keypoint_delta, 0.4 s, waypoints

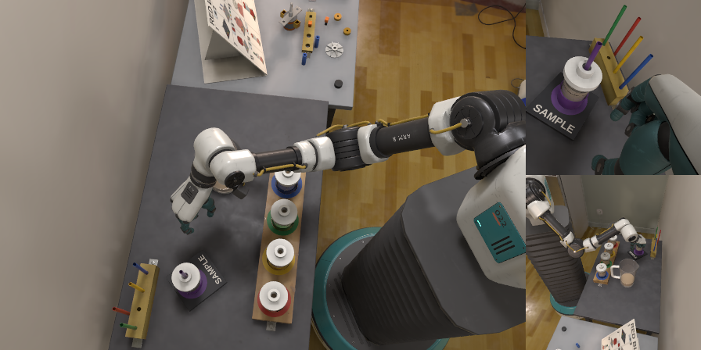R -150 1104 302, 9 99 -11, -73 -1 -68, 28, tips 15 18 125, 15 77 125, 6 43 74, -10 40 66, -21 39 60. Base. Camera 1275, 0 93 36, 100 0 0

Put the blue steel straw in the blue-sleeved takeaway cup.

R449497495499494446502494483t500507499i500490500m500500500r500500500l500500500 B500500500
